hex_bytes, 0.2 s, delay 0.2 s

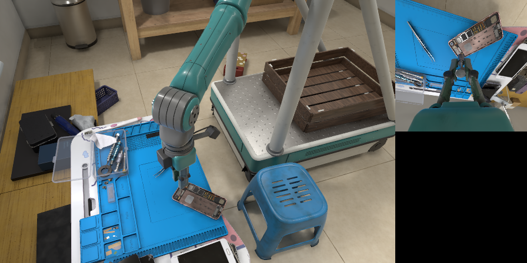R -40 587 395, 0 100 0, 57 0 -82, 14. Camera 673, 0 72 69, 100 -1 0

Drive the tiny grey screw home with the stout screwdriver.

7FF7F981E800800800F26
